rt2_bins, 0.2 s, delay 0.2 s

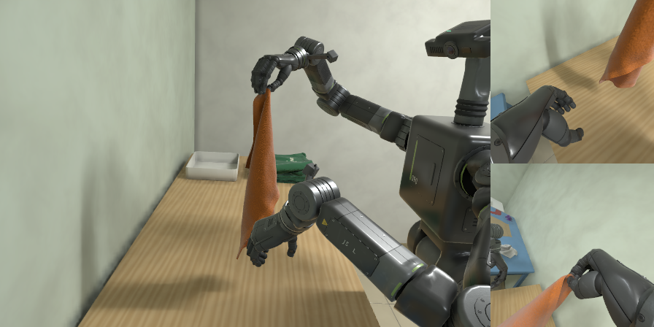R 473 -91 580, 36 39 -85, 57 63 53, 0, tips 16 48 121, 16 60 125, 4 56 124, -12 53 122, -28 56 109. L 430 155 255, -25 -41 -88, -96 26 15, 43, tips 15 -18 125, 21 -75 125, 4 -76 125, -12 -77 122, -28 -79 109. Base. Camera 485 888 678, 3 -96 -29, -100 -5 5

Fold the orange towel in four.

0 122 134 126 128 129 150 255 128 128 128 128 128 128 128 128 128 128 128 128 128 128 128 132 120 136 111 134 125 144 128 128 128 128 129 128 128 128 128 128 128 128 128 128 128 128 128 128
